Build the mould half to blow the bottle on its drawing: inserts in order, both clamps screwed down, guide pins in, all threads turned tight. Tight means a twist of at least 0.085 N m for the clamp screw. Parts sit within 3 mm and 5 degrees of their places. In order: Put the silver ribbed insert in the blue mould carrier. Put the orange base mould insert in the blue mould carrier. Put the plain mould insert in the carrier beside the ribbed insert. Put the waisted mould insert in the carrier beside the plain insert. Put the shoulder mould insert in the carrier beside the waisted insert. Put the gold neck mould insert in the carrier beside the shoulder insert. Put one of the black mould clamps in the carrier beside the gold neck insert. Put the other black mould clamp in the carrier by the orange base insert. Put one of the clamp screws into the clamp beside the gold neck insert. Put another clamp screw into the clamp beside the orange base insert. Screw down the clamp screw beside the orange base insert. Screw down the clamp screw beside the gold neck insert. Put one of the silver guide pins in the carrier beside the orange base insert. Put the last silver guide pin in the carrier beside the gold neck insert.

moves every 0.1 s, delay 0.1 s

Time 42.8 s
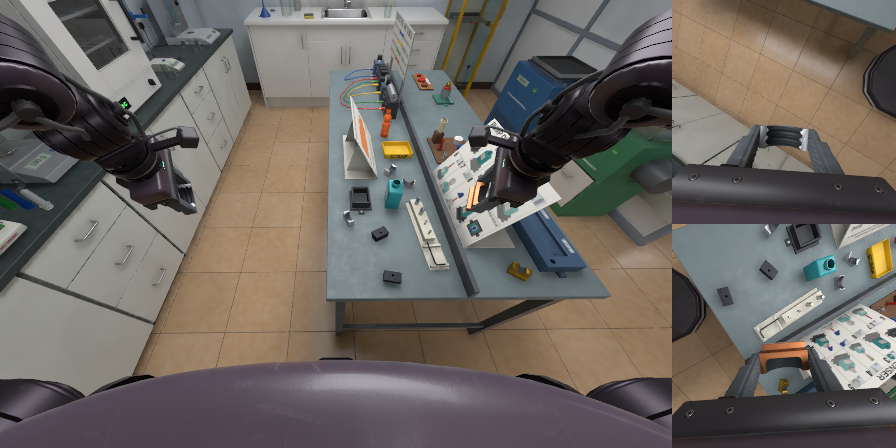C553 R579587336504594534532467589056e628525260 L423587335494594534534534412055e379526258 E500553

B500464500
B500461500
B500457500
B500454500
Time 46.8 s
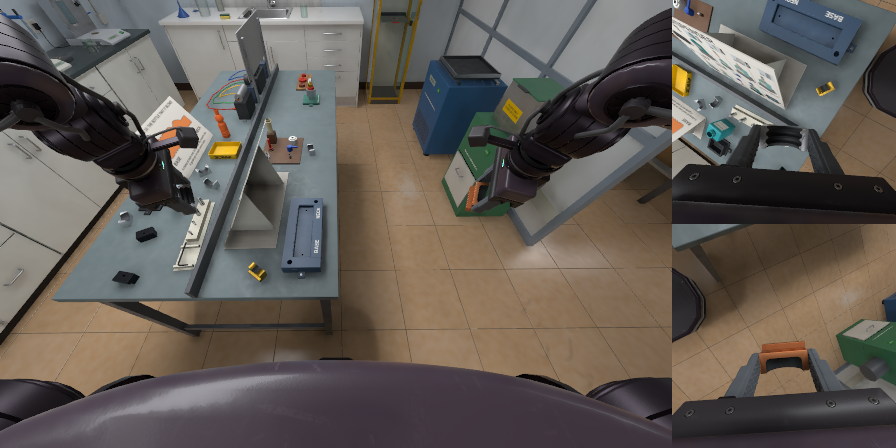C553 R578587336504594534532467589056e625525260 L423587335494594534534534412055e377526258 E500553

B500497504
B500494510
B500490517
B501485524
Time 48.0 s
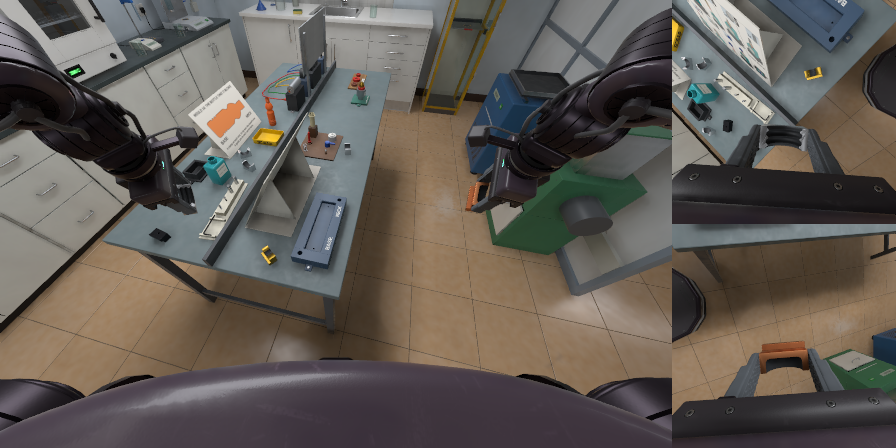C553 R579587336505594534532467589056e627525263 L423587335495594534534534412055e379526255 E500553

B503456570
B503454573
B503452576
B504451579
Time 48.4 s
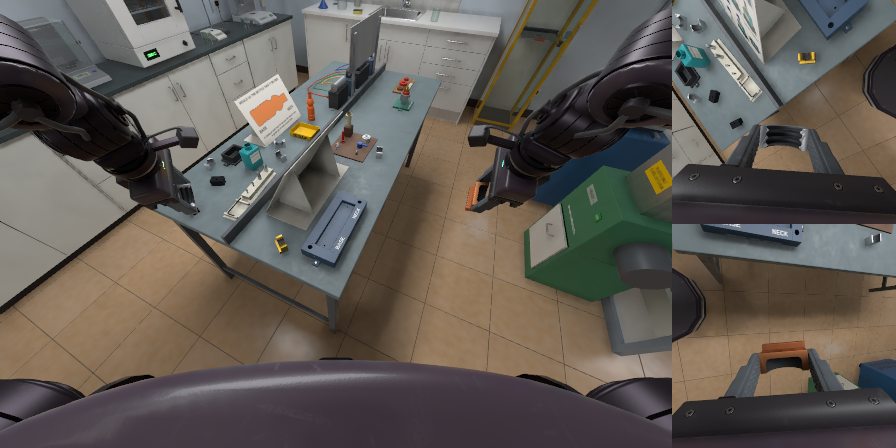C553 R579587336505594534532467589056e627525264 L423587335494594534534534412055e379526254 E500553

B504451580
B504450581
B504449582
B504449582
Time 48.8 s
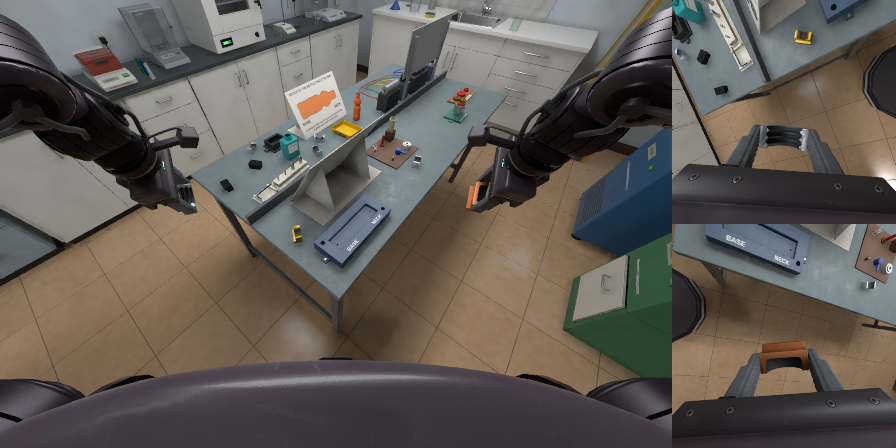C553 R579587336504594534532467589056e627525264 L423587335494594534534534412055e379526254 E500553

B504449582
B504450580
B503451578
B503452577
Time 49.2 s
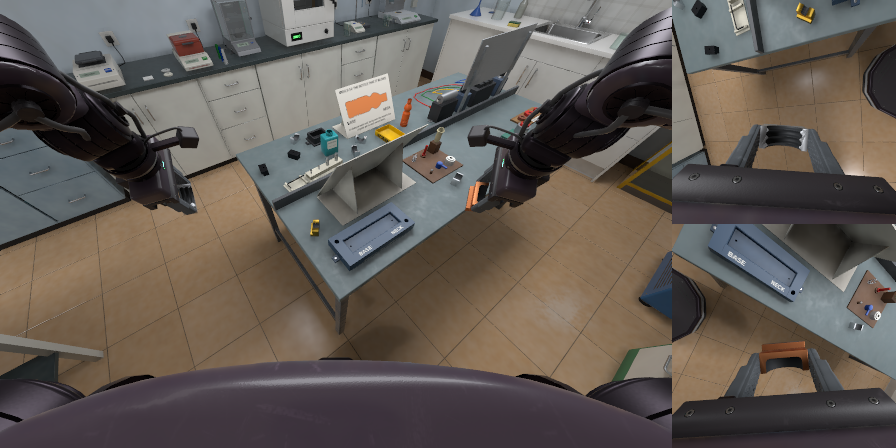C553 R579587336504594534532467589056e627525264 L423587335494594534534534412055e379526254 E500553

B503454575
B503456571
B503458568
B503461563
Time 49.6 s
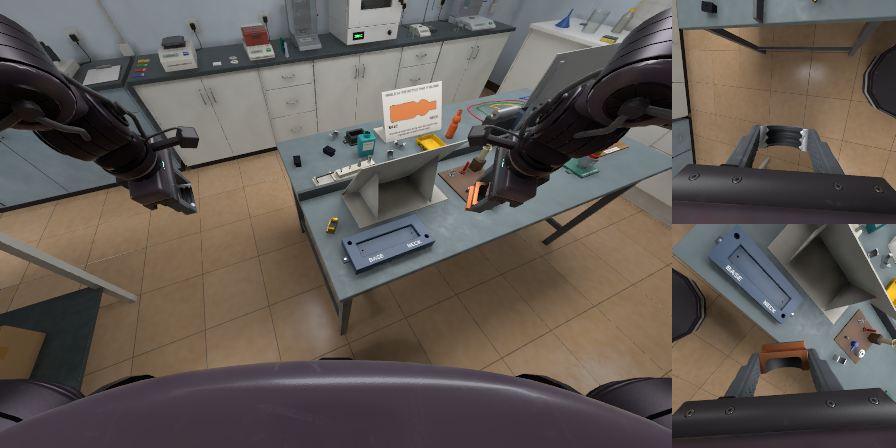C553 R579587336504594534532467589056e627525263 L423587335494594534534534412055e378526255 E500553

B502463559
B502466555
B501470549
B501473543
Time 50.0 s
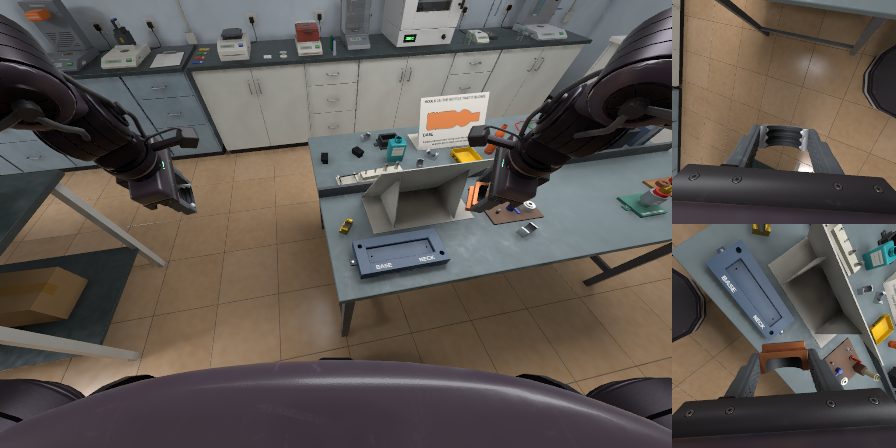C553 R578587336504594534532467589056e626525262 L423587335494594534534534412055e378526256 E500553

B501476537
B501480532
B500484526
B500488519
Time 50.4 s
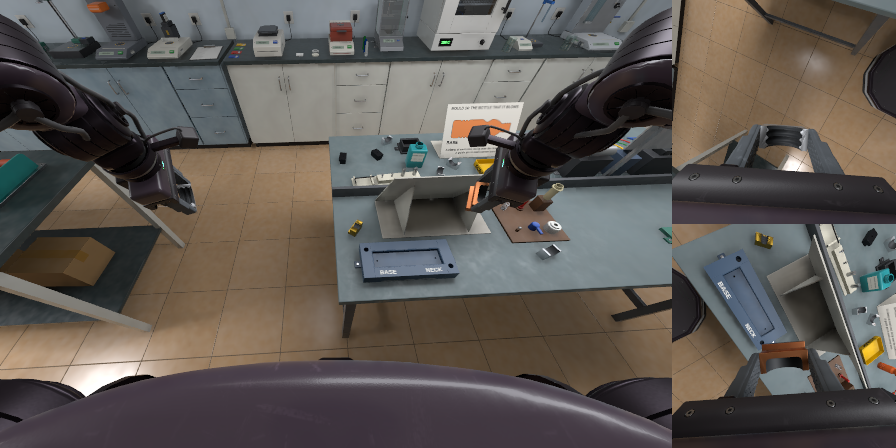C553 R578587336504594534532467589056e626525261 L423587335494594534534534412055e377526257 E500553

B500492512
B500497506
B501496502
B504487500
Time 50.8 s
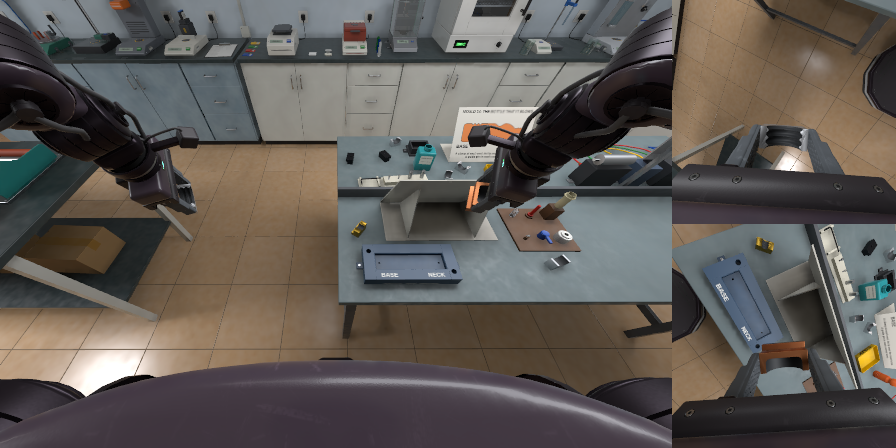C553 R579587336504594534532467589056e626525260 L423587335494594534534534412055e377526258 E500553

B508476500
B512465500
B515456499
B517449499
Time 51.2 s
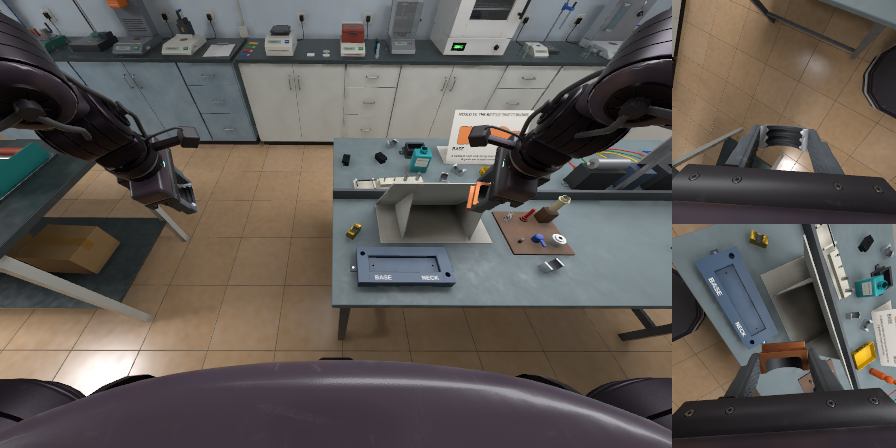C553 R580587337505594534532466588056e631526261 L424587335495594534534534412055e383525260 E500553

B518445500
B518444501
B518445501
B518448500
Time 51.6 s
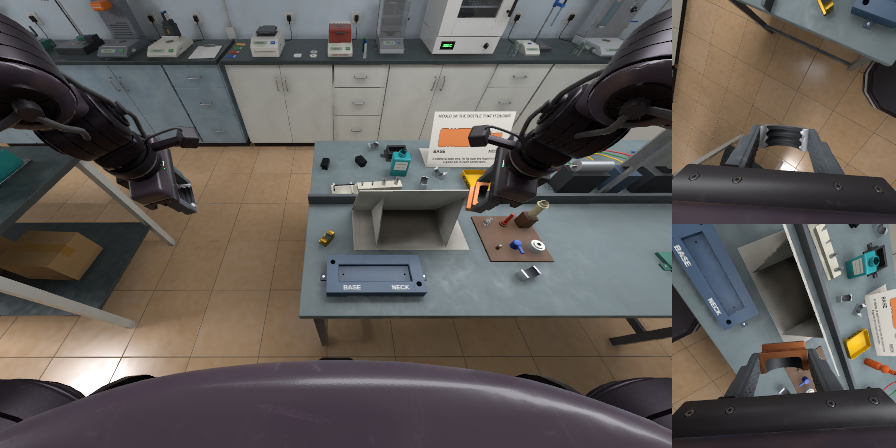C553 R578587336504594534532467589056e628525261 L423587335494594534534534412055e380526259 E500553

B516454500
B513461500
B510470500
B506481500
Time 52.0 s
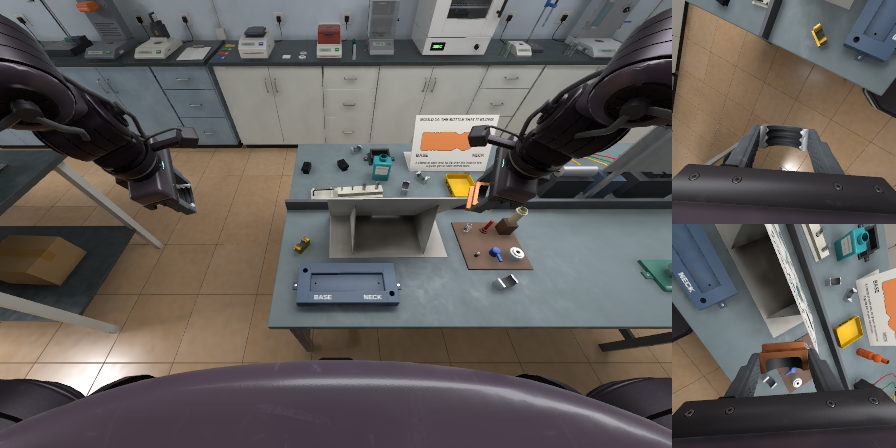C553 R578588336504594534533467589056e626525260 L423587334494594534534534412055e377526257 E500553

B502492500
L495500497501500499500
hold
hold
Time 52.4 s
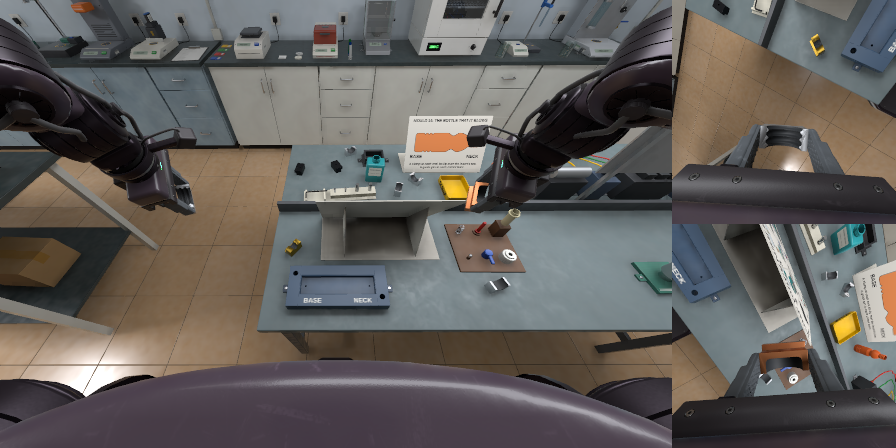C553 R578587336505594534532467589056e625525260 L423587334495594534534534413055e376527257 E500553

hold
L503498500
hold
hold
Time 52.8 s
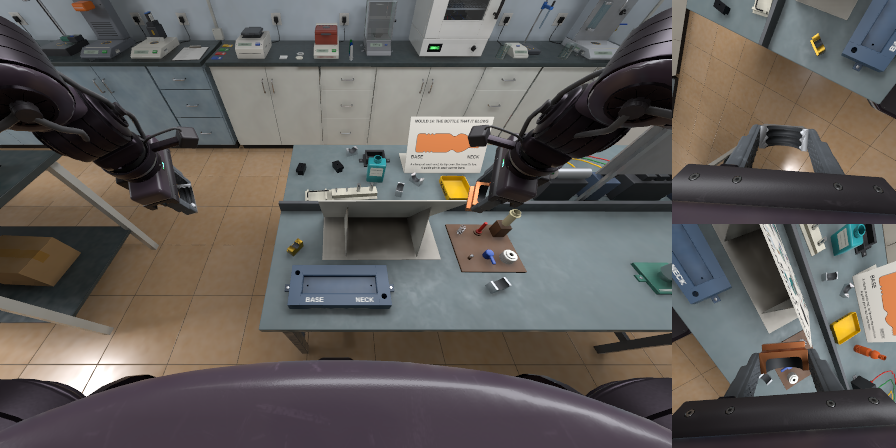C553 R579587336504594534532467589056e626525260 L423587335495594534534534412055e377526257 E500553

hold
hold
R494500498500499500500
R488504497499499501500
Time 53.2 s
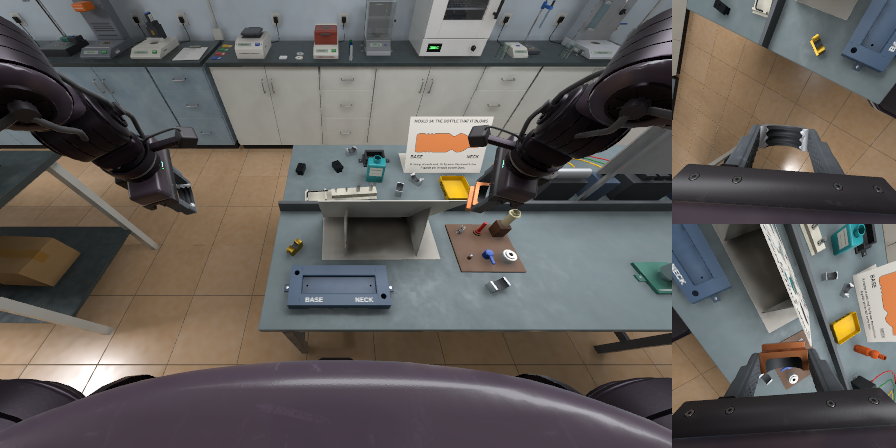C553 R578587336504594534532467589056e626525260 L423587335495594534534534412055e377526258 E500553

R477510494497498502500
R465514492496496502500
R455520491496494503500
R449524489495493504500e480489529
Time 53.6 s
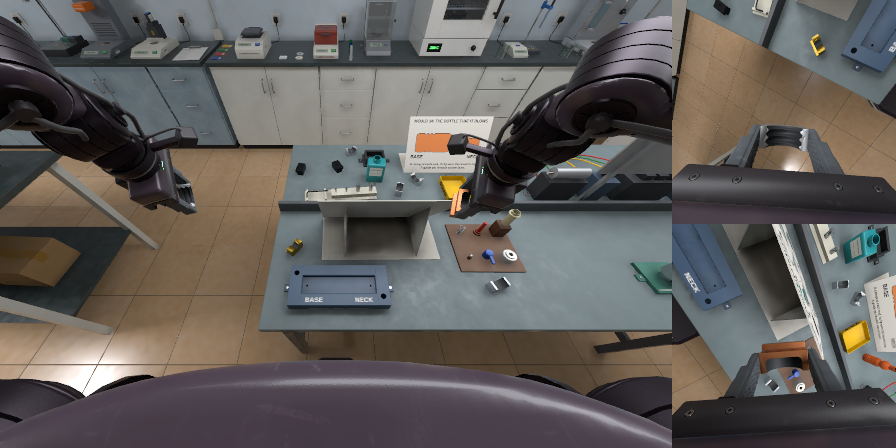C553 R566593334500596529529472592056e621522268 L423587335495594534534534412055e377526258 E500553

R448527489495494504500e477491532
R450528489495494504500e476496534
R453528490495494505500e475501533
R455529490496495505500e473506533
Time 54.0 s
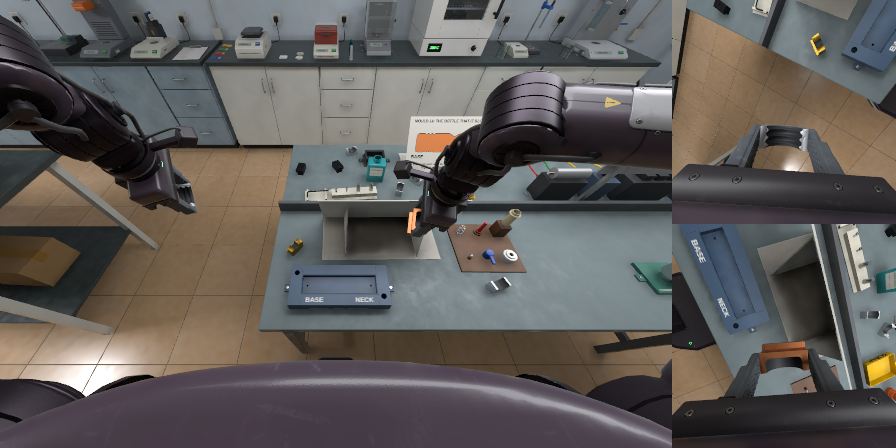C553 R543606330492598521521481596056e611519283 L423587335495594534534534412055e377526257 E500553

R455531490496495505500e471509533
R455532491496494505500
R456533491497494504500
R457535491497495504500
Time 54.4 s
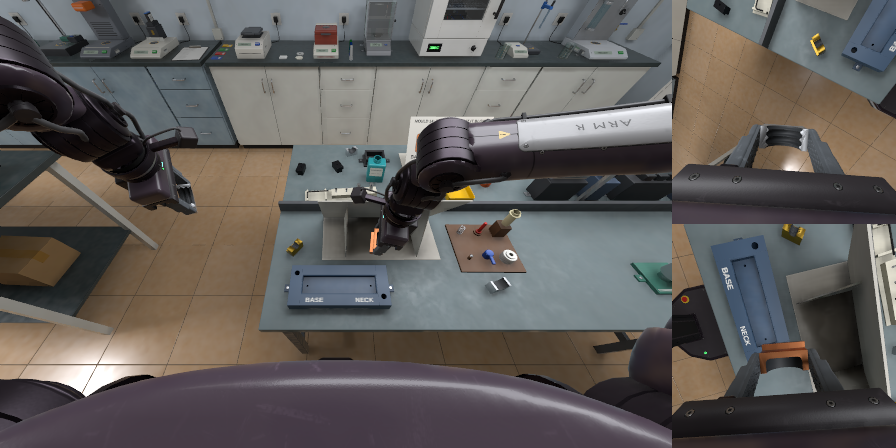C553 R523621326484598513514489598056e597525297 L423587335495594534534534412055e377526257 E500553

R457537491496495505500
R457538492497495505500
R459538492497495505500
R461537492497495505500e465529516
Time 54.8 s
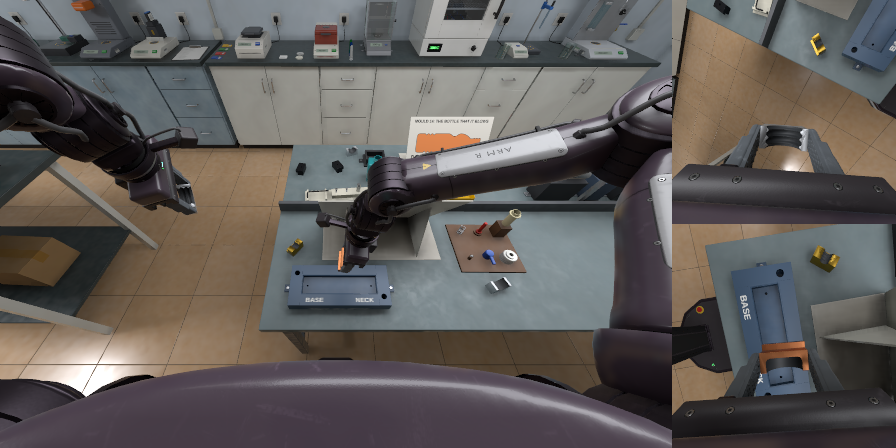C553 R503638322477597506506496600056e582537308 L423587334495594534534534412055e378526257 E500553

R467533493498496504500e468525512
R475526495499497503500
R484517497499498503500
R492509498
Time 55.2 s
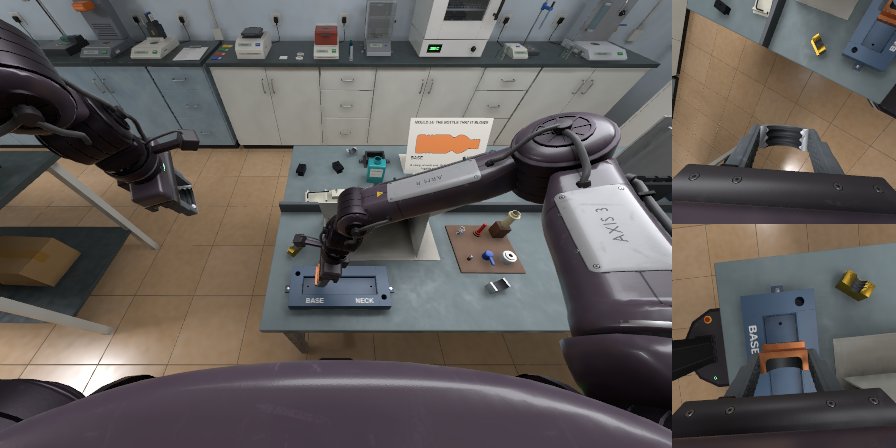C553 R489654319472596500501500600056e572548311 L424588334495594534534534412055e378527257 E500553

hold
hold
hold
hold
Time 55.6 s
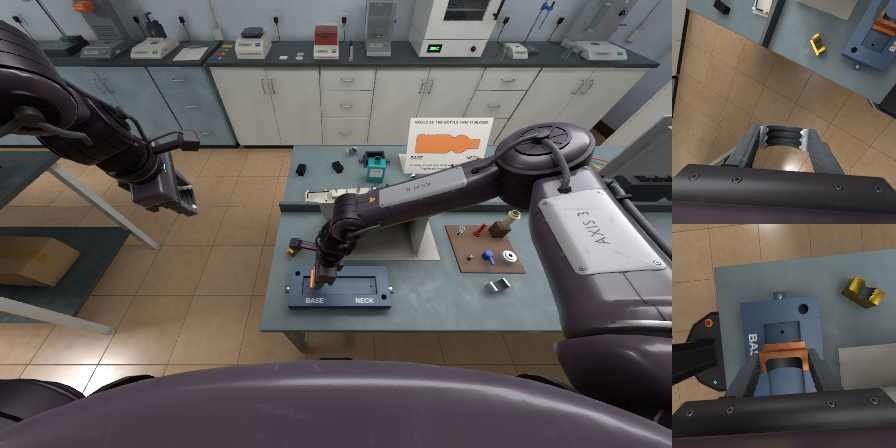C553 R488655319471596500501500600056e571548312 L423588334495594534534534412055e378527257 E500553

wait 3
R502499499
hold
R502498499
hold
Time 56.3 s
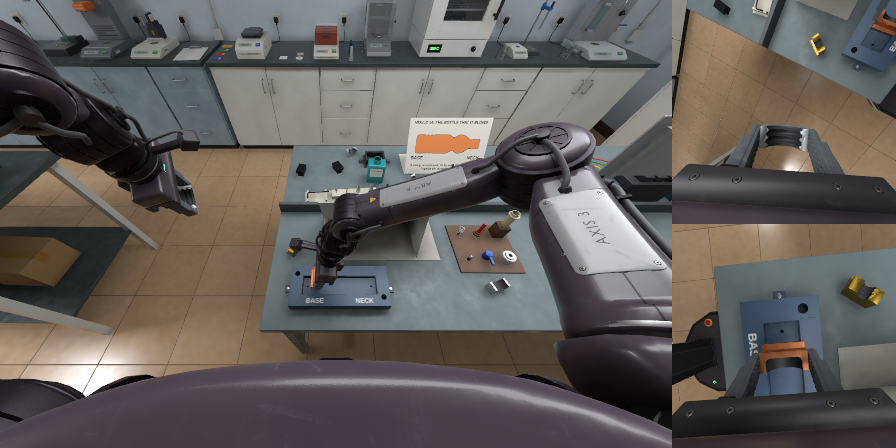C553 R488655319471596500501500600056e571548312 L423588334495594534534534412055e378527257 E500553

hold
R501504498500499500500
R500511497
R500516497
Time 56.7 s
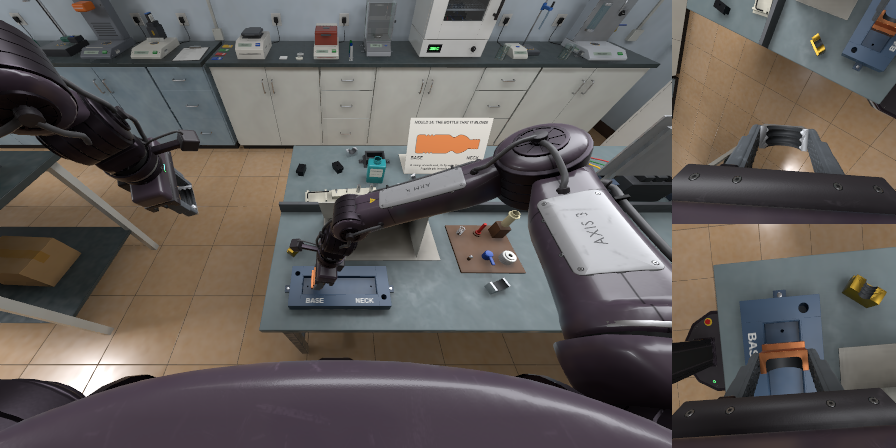C553 R488658319472596500500500600056e570550312 L423588334495594534534534412055e378527257 E500553

R501518498501500501500
R501517499
R501514499
R501508499
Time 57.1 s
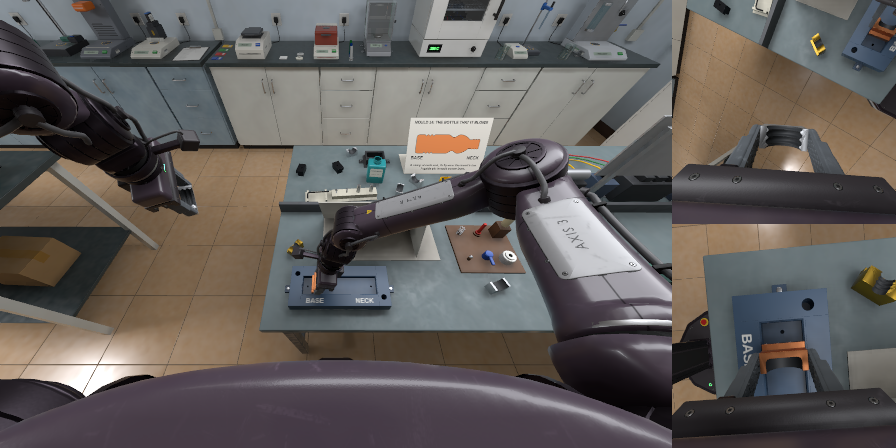C553 R488666319471596500500500600056e569555312 L423588334495594534534534412055e378527257 E500553

R501502499
hold
R501499499
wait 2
R501500499500500500514
hold
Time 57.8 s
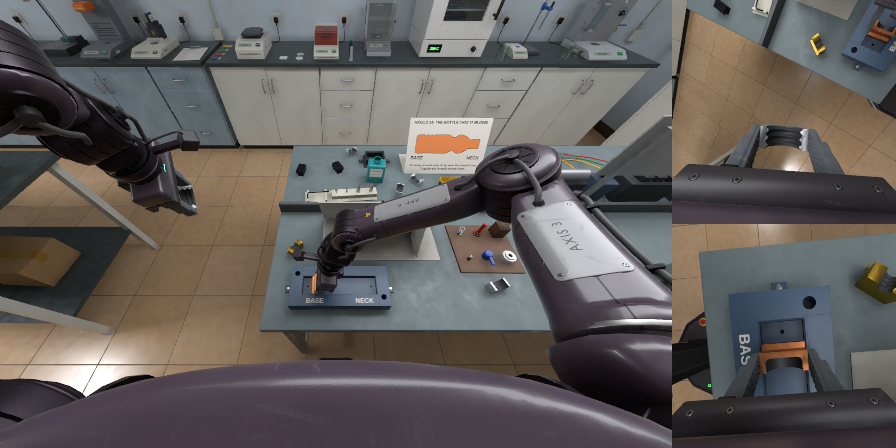C553 R488667319471596500500500600056e568556312 L423588334495594534534534412055e378527257 E500553

hold
hold
hold
hold
R501497498 L504500498
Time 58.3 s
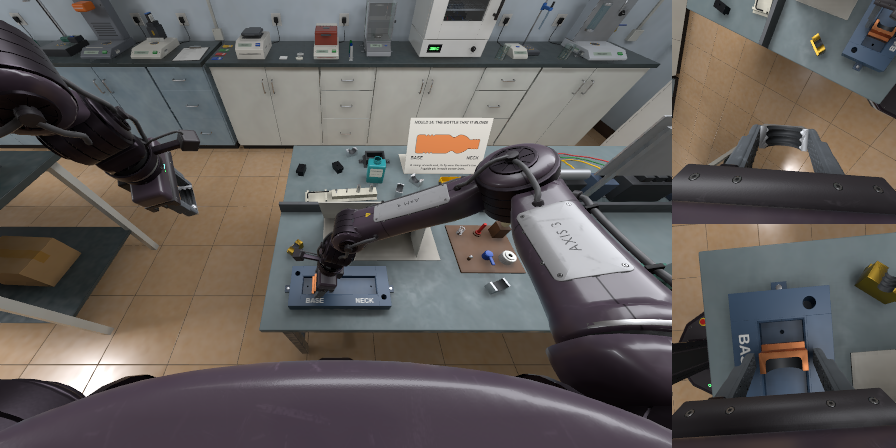C553 R488667319471596500500500600070e568556312 L423588335495594534534534412055e378527257 E500553

R501494498 L508503497499501499500
R502490499 L516508495498503498500
R504484500 L526514493497504498500
R512479501501501499500 L535521492496505497500
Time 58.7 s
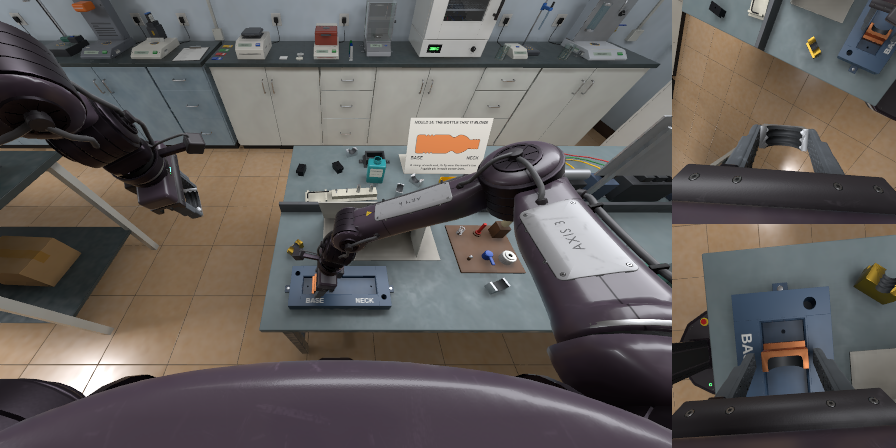C553 R488664319471596500500500600070e570553312 L429591333498595532533531411055e379525261 E500553

R524476502502503497500 L542527491495507495500
R535474504503505496500 L546531489494507494500e515494526
R546474506504506495500 L547533489494507494500
R553475507505507494500 L547535489495508494500
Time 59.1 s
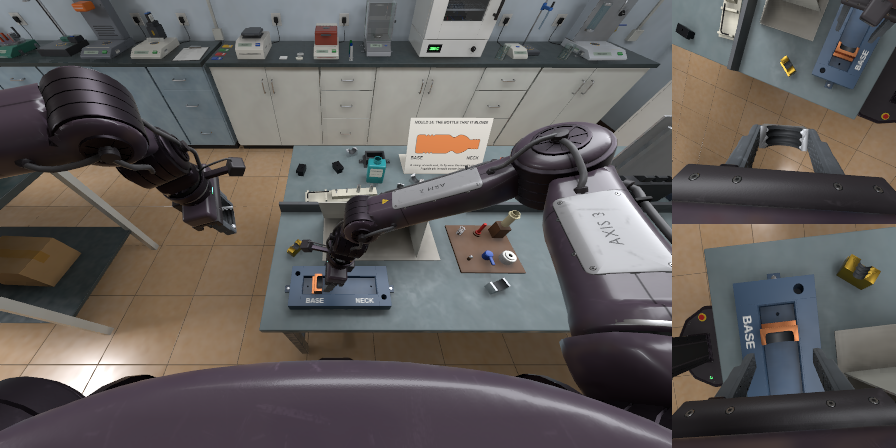C553 R500653320476597505505496600070e582544309 L447604330507597524526521406055e385523272 E500553

R556477507505507494500e535476483 L546537489495507494500
R557480507505508494500 L544538489495507494500
R556482507506508494500e540493476 L542539490496507494500
R557485507506508494500e542501472 L541540490496506494500
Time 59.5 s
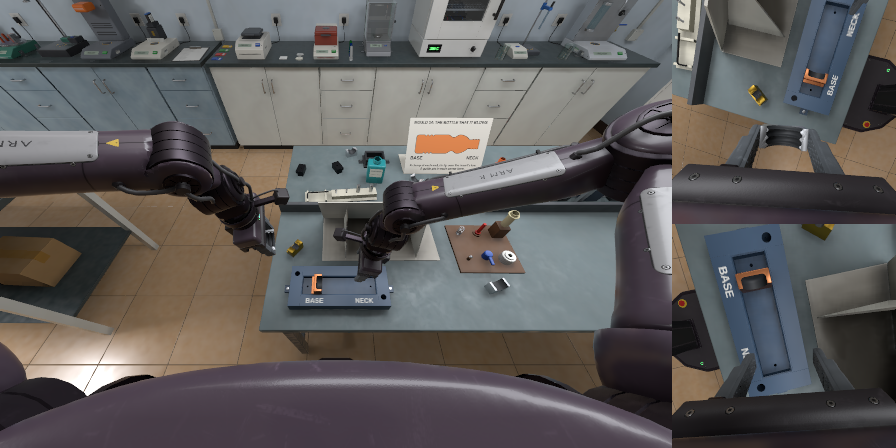C553 R525644324486598516516487598070e599536299 L466622325517597514516512402055e394527287 E500553

R557489507506508494500e539503470 L540540491496506494500
R557492507506507494500e536507468 L539540491497506494500
R556494507507507495500e535512464 L538542491497506494500
R551496506507507495500e531515464 L535540492497506494500
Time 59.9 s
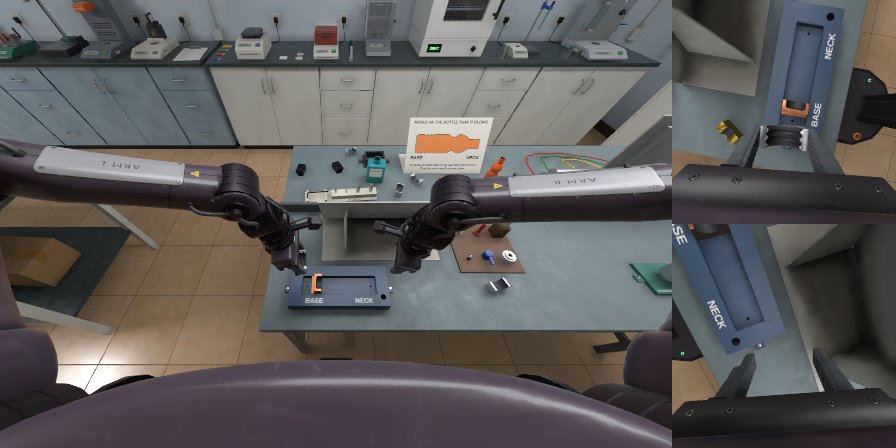C553 R550639328496596526526476593070e617539283 L484640321527596506507504400055e405538299 E500553

R545499505505506496500e523512469 L529535493498505495500
R533500504504505497500 L521525495499503496500
R519499502503503498500 L512515497499502497500
R508499500 L504507499
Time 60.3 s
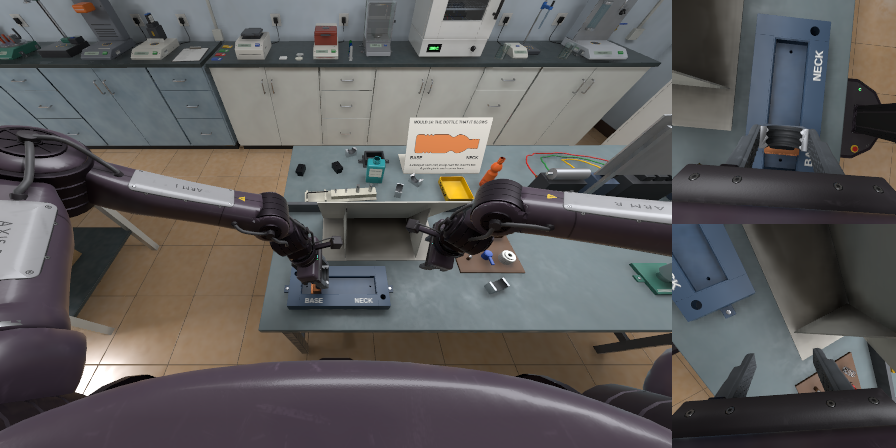C553 R567639330503594534532467589070e624543272 L496655319533594501501500400055e412547305 E500553

R501499500500501499500
L499500500
hold
hold
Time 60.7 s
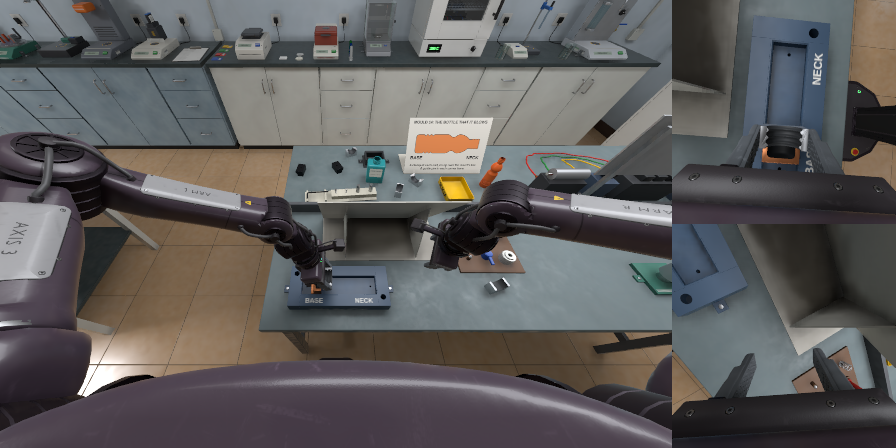C553 R569639331504594534533467588070e625543272 L497656319534594500500500400055e413548305 E500553

hold
hold
R498499498
L499499499
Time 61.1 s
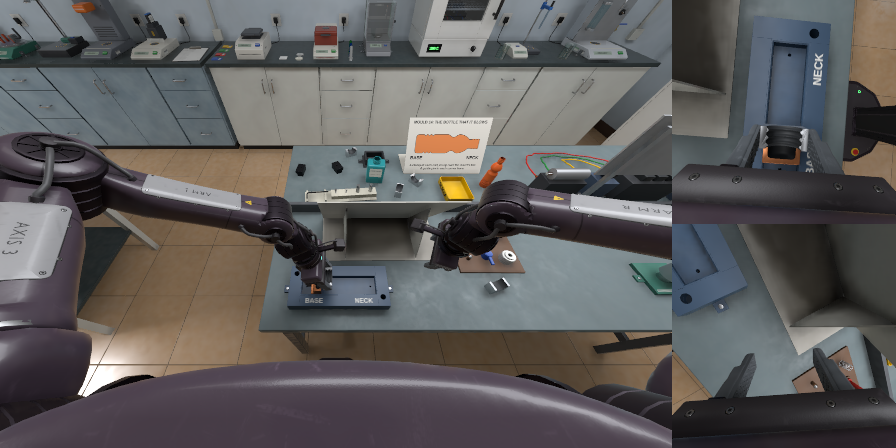C553 R569639330504594534533467588070e624543272 L497656319534594500500500400055e413548305 E500553

hold
hold
L498504498
L497510498
L498515499
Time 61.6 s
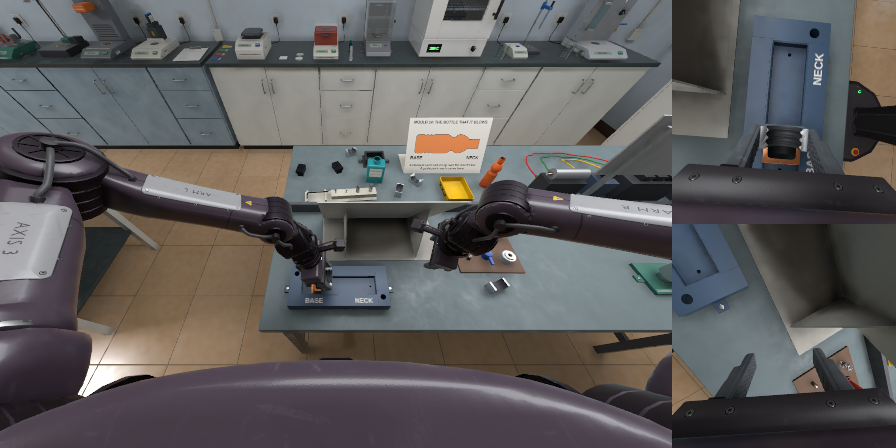C553 R569639330504594534533467588070e624543272 L496657318534594500500500400055e413549305 E500553

L498517499500501499500
R499499499 L498517498e499516499
L498513499e498517498
L496508499e497510498
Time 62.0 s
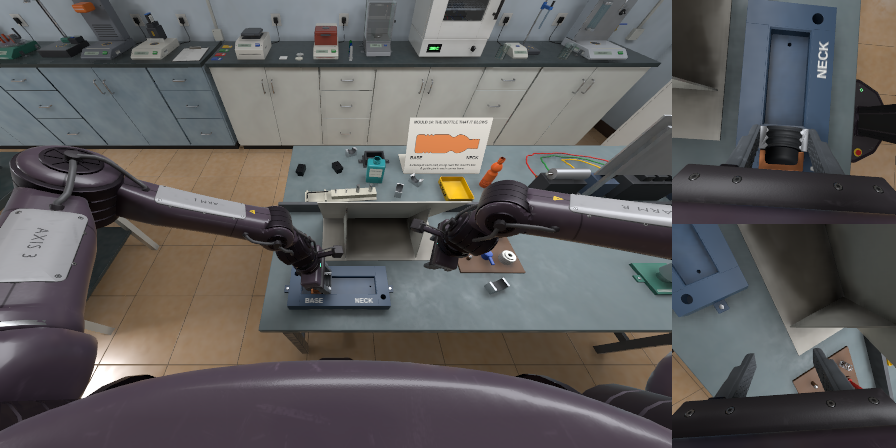C553 R569639330504594534533467588070e624543272 L496665318534594500499500400055e413555305 E500553

L496503499
L497501499
L498500499
L499500499
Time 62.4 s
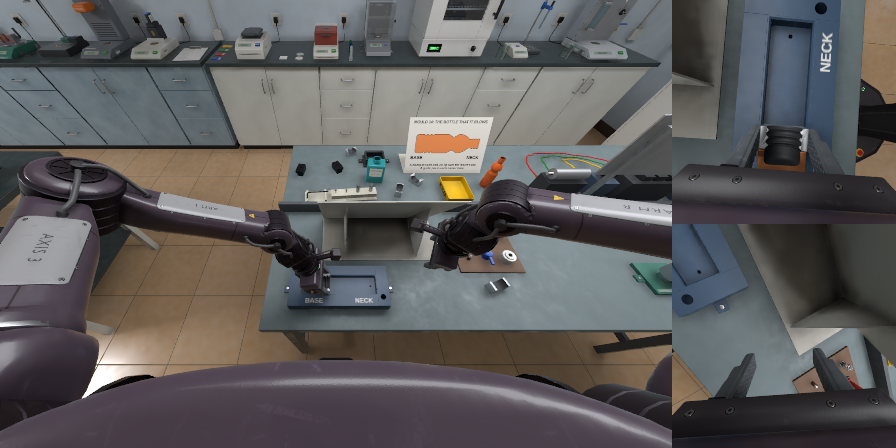C553 R569638330504594534533467588070e624543272 L495666319534594500499500400055e412556304 E500553

hold
hold
L499500499500500500515
hold
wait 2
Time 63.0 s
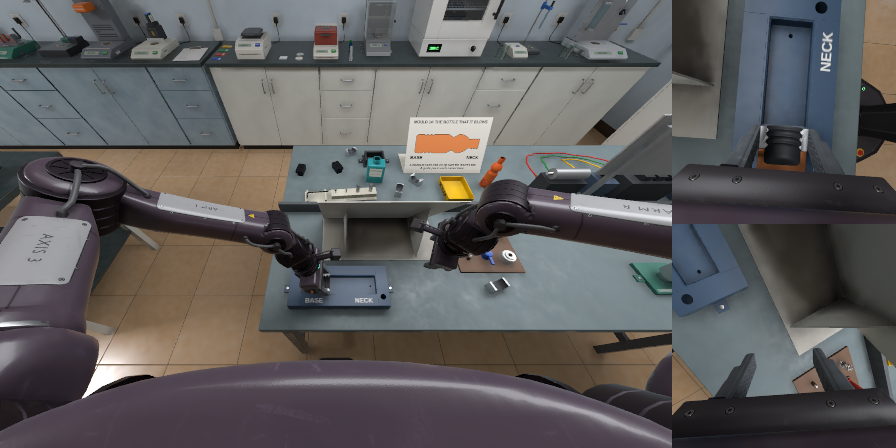C553 R569638330504594534533467588070e624543272 L495667319534594500499500400069e412556304 E500553

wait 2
L500498499
L500495499
L498490499
L496485499501499500500
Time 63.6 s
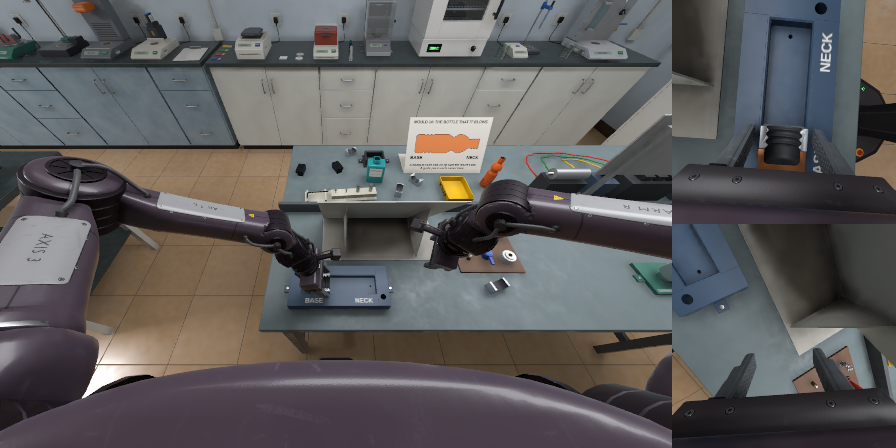C553 R569638330504594534533467588070e624543272 L495665318534594500499500400070e412555304 E500553

L491481501501498502500
L482477502502497503500
L471475504503495505500
L459474506504493507500
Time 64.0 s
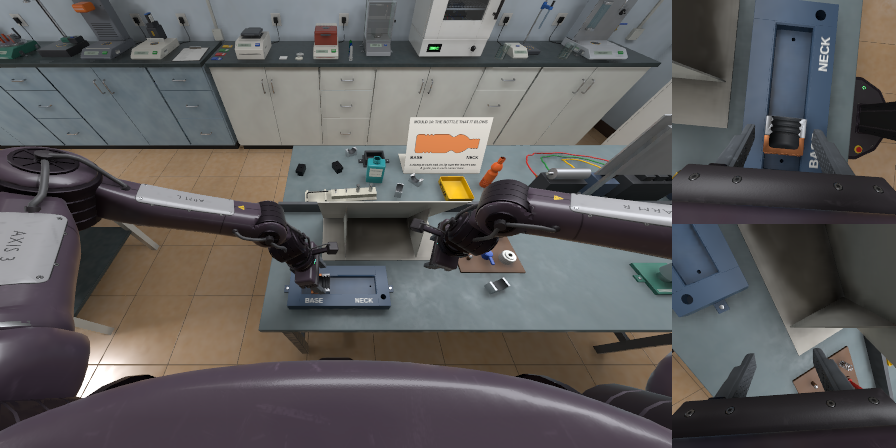C553 R568638330504594534533467588070e624543272 L489656319531595504503503400070e405548301 E500553

L452475507505491508500
L448476508506490508500
L447479508507490509500e471493473
L446482508507490509500
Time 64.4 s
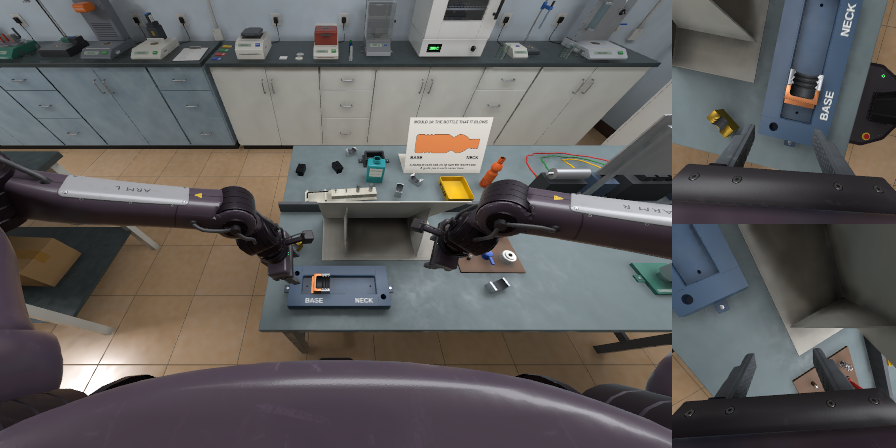C553 R569638330504594534533467588070e624543272 L468645323518597515516512402070e392541289 E500553

L446486509507490508500
L448489509508490508500
L452492507507491507500e481509473
L459494506506493506500
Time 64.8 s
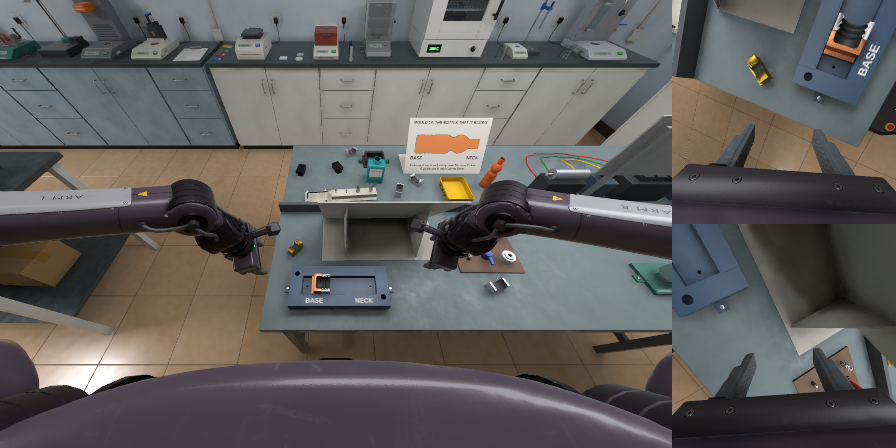C553 R569639330504594534533467588070e625543272 L445640327503596528529526408070e381542275 E500553

L470497504505494505500
L482498502503496503500
L492499501
hold
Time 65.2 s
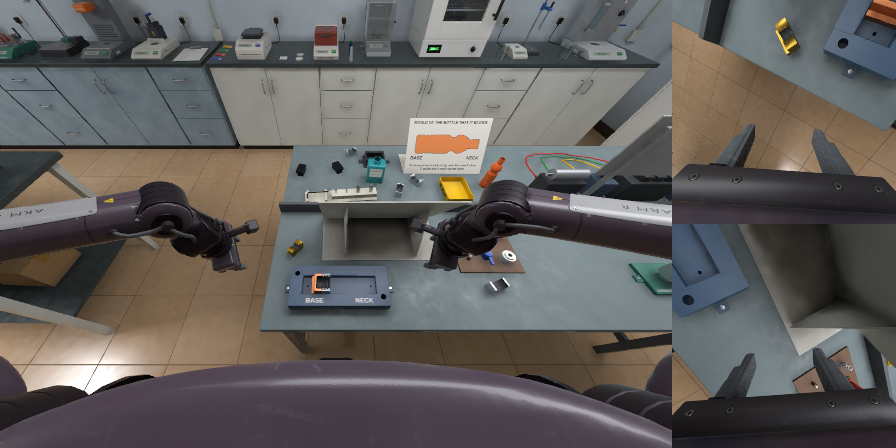C553 R569639331504594534533467588070e625543272 L433639329496594533534533412070e378544269 E500553

hold
hold
hold
B499497500
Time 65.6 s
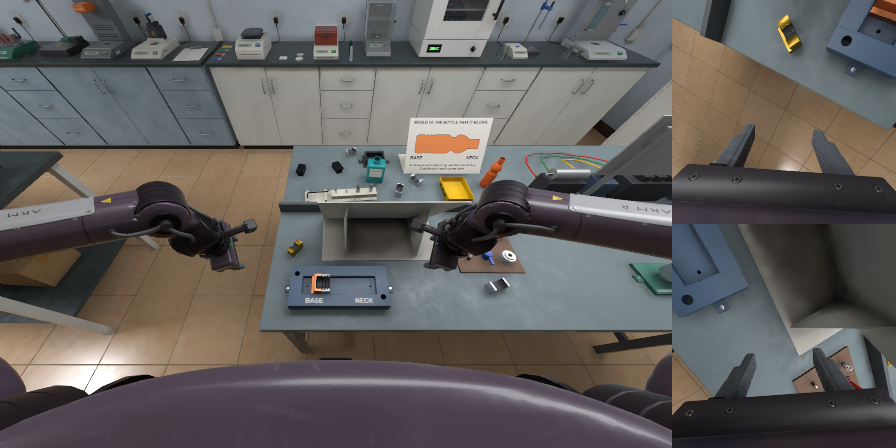C553 R569639330504594534533467588070e625543272 L433639330496594533534533412070e378544269 E500553

B495488499
L501499498 B490475499
L504497497501500501500 B486462499
B482453499
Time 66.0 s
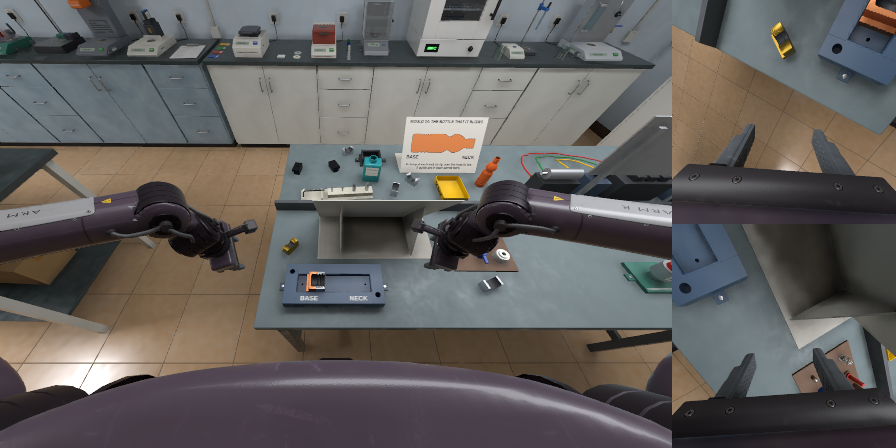C553 R570638330505594534532467589070e628543271 L434639329496594534534533412070e381544269 E500553

B480448498
B479447498
B480448498
B482453499
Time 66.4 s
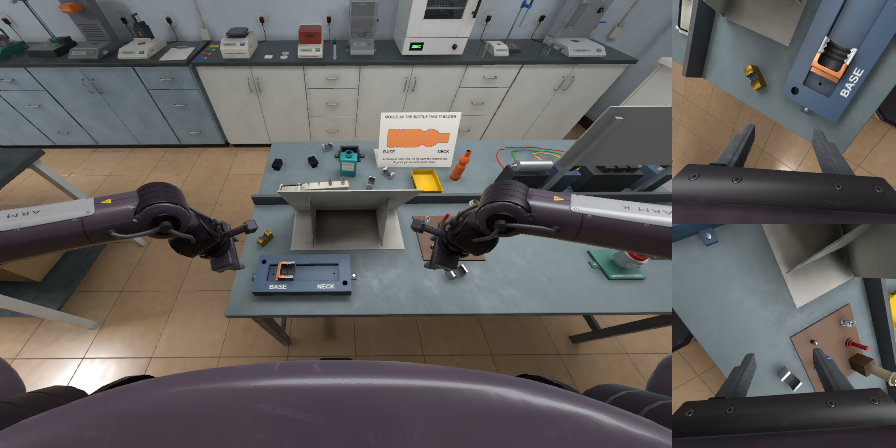C553 R568639331504594534533467588070e624543273 L433638330495594534534534412070e377544270 E500553

B485461499
B489472499
B494484499
hold
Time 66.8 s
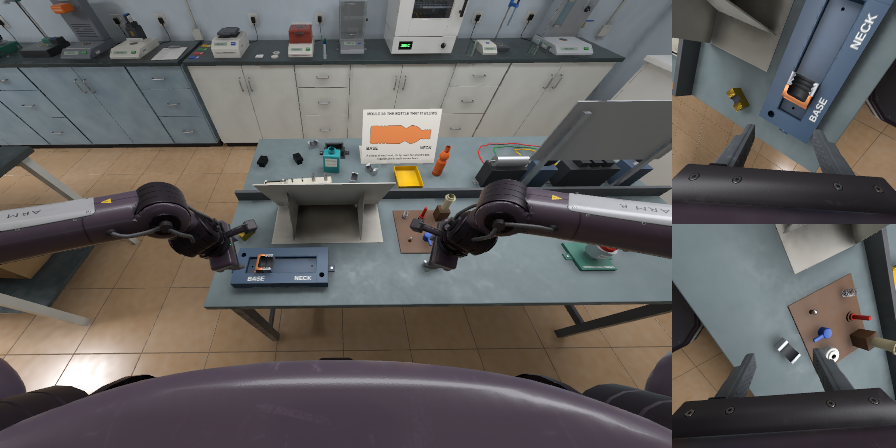C553 R567639331504594534533467588070e622543274 L432638330495594534533534412070e376544270 E500553

hold
hold
hold
hold
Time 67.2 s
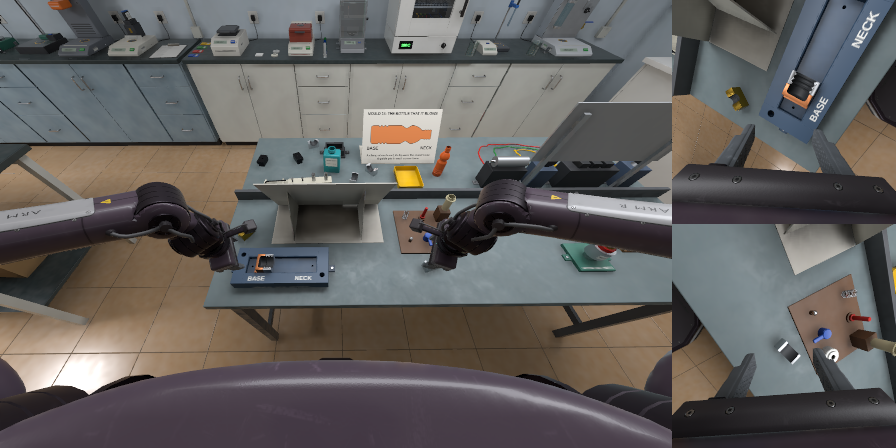C553 R569638330505594534533467589070e626543272 L433639329496594534534533412070e379544269 E500553

hold
hold
hold
hold
